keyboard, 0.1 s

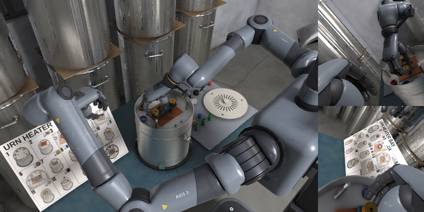R -13 729 703, 1 100 1, -100 1 -9, 28, tips 16 24 124, 25 68 124, 6 67 123, -14 42 57. L -196 619 598, 18 94 30, -49 35 -80, 20, tips 17 -29 123, 25 -65 125, 6 -65 124, -14 -66 121. Base. Camera 991, 0 70 71, 100 0 0

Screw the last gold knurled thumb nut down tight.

R> s1 q9
